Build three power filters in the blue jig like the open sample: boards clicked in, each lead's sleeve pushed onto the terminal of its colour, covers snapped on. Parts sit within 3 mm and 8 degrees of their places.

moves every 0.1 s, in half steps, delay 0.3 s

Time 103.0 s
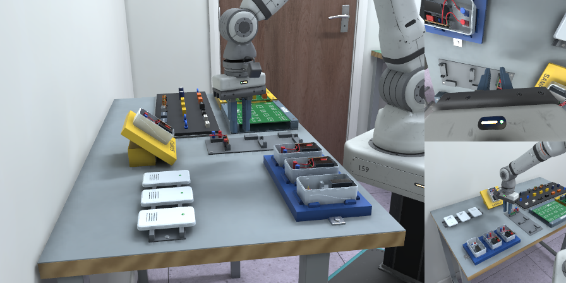C520 R513577484500600500406500466021e589469504

R483512529500516500500
R493508515500506500500
hold
hold
hold
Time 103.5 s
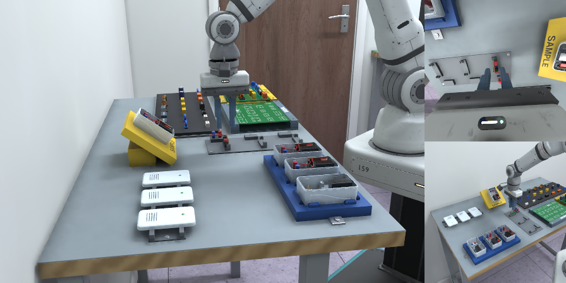C520 R506579496500600499400500492021e583471508

R500514500500498500500
R500528500500496500500
R500538502
R500534502500498502500
R500520500
hold
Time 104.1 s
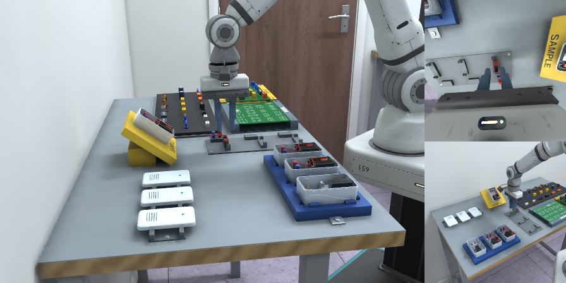C520 R506582496500600500400500491021e582472508

R500500500
hold
R500500500500500500486
hold
hold
hold
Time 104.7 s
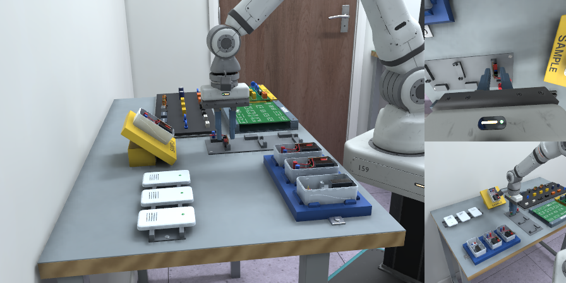C520 R506587496500600500401500490021e580473507

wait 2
R500498500500500500497
R500484500500500500497
R500466500500498500497
R505440493500488500497
R512424480500478500497
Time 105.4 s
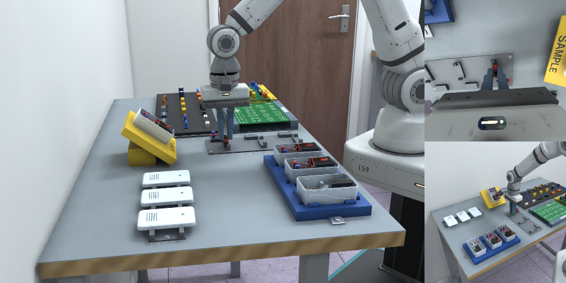C520 R506586496500600500401500490010e580472507

R526430454500466502497
R543450430502456502497
R552474416502450502497
R552490414501448504500
R552500416499446504500
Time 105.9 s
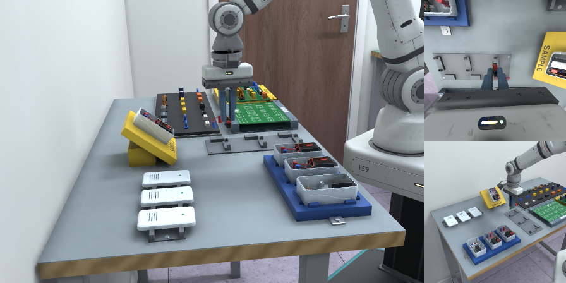C520 R510571490499600500404499472010e591468506

R551500418499446504500
R551500420502444502500
R549500419502444502500
R549500419502444502500
R549500419502444502500
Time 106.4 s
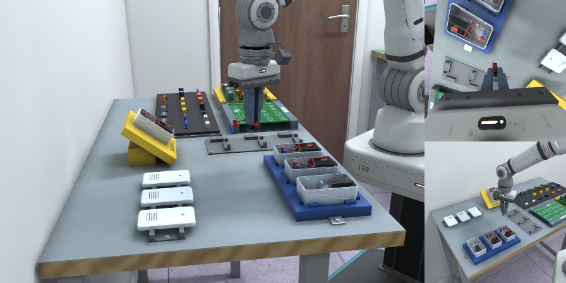C520 R523569468495600500427496432010e600466502

R551500420501446504500
R552500416501446504500
R552498414504448503500
R554500412504450503500
R552504414504458503500
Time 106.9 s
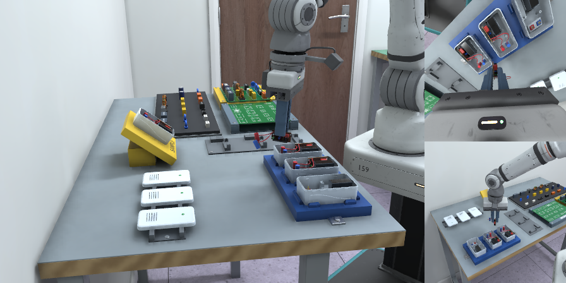C520 R536570448492600499468497405010e604465498

R548508423502466502500
R534512445500476500500
R520516467500486500500
R509512485500494500500
hold
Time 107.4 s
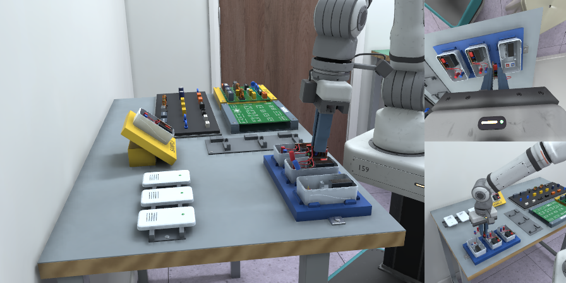C520 R548570429490599500503500400010e605467492

hold
hold
hold
hold
R500506500
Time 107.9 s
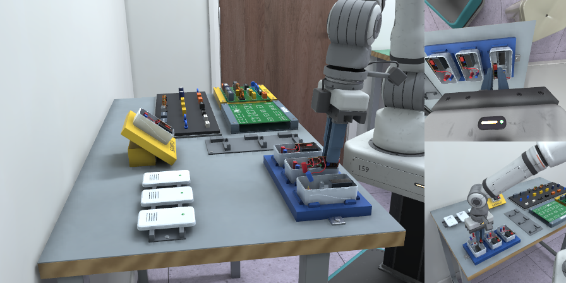C520 R551572424490599499510500400010e605467489

R498514500
R498520500
R498520500
R500516500
R500510500
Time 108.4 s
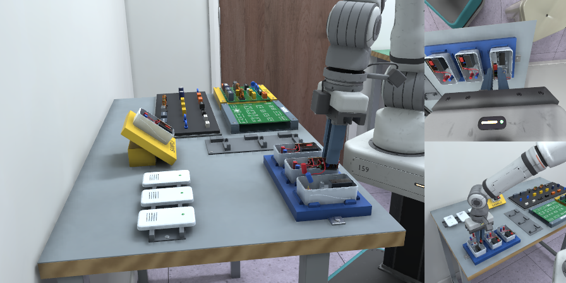C520 R551574424490599499510500400010e604468488

R504506501
R510504502
R514506502
R514508502
R510508502
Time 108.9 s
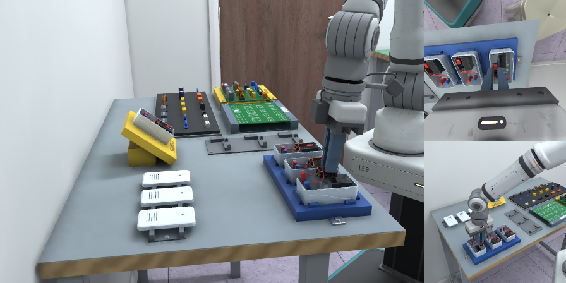C520 R551578424490599499510500400010e603468487

R504506499
R500504500501500494500
R500502500500500488500
R500502500501500484500
R502502500500500486500
